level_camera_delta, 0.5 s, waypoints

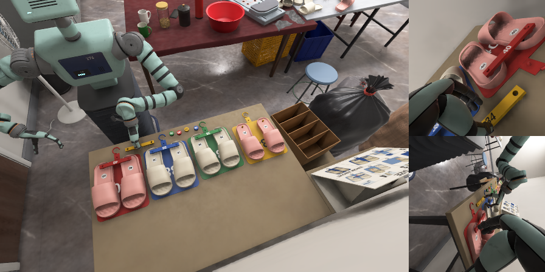R -711 789 388, 18 84 -51, 94 0 33, 81, tips 12 -13 102, 18 92 103, 4 92 104. L -343 874 463, 0 100 0, -33 0 95, 31, tips 13 -17 104, 18 -61 106, 4 -61 105. Base. Camera 1715, 0 86 50, 100 0 0

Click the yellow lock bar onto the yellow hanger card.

R500500500t500500500i500499500m500500500 L502530503500500500488t500494500i500509500m500506500 B500500500
